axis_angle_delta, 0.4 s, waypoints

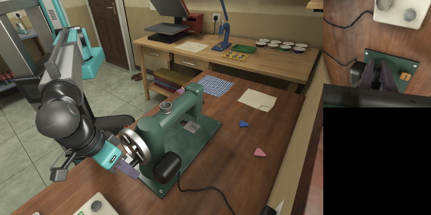R 431 -784 110, 36 8 -93, -69 69 -20, 18. Camera 535 -1058 564, 1 78 -62, 100 -7 -7

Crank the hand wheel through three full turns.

position: 2.1 -2.1 4.5; rotation: -0.79 -0.21 -0.57 0.1; gripper: 1.4
